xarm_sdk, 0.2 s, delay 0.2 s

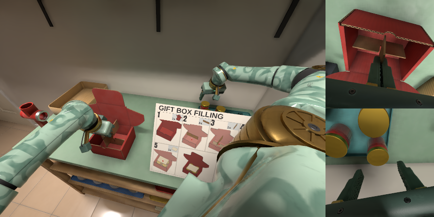R 331 -689 120, 25 -24 -94, 71 71 0, 68. L 533 -159 114, 17 -30 -94, 87 49 0, 2. Base. Head -48 42. Camera 122 -63 582, 50 -55 -67, -74 -67 0
right.set_servo_cartesian([331.0, -689.2, 120.3, 179.8, 20.3, 135.0])
right.set_gripper_position(527)
left.set_servo_cartesian([532.9, -159.0, 114.0, 179.8, 19.9, 119.5])
left.set_gripper_position(15)
base.move(0.0, 0.0, 0.0)
head.move(-48.1, 42.0)

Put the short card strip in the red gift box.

right.set_servo_cartesian([330.9, -689.1, 120.4, 179.8, 20.4, 135.0])
left.set_servo_cartesian([533.2, -158.5, 110.2, 179.8, 20.0, 119.5])
left.set_gripper_position(0)
base.move(0.0, -0.1, 0.0)
